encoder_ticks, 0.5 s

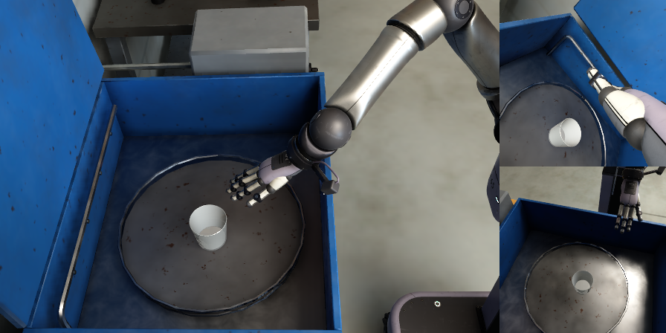R joints 145 5 41 92 113 44 -111, 548 37 316, 0 0 -100, 100 0 0, 25, tips 50 86 63, 22 118 85, 4 128 87, -15 122 82. Torso joints 758. Camera 512 675 1186, 8 -63 -77, -100 -4 -7
3696,2106,2513,3097,3339,2553,785,25,50,86,63,22,118,85,4,128,87,-15,122,82,758

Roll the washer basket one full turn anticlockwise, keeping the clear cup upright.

3538,2102,2516,2967,3342,2547,668,24,46,87,63,22,121,81,4,129,85,-15,122,82,758
